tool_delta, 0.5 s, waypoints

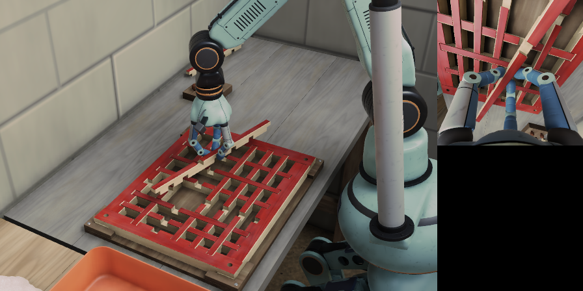R -12 798 1104, 6 100 -6, -72 8 69, 16, tips 0 -18 146, 13 9 144, -12 9 145. Base. Camera 889, 0 58 82, 100 0 0

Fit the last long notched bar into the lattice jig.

R553501516500498471485t500506498i496496498m504496498
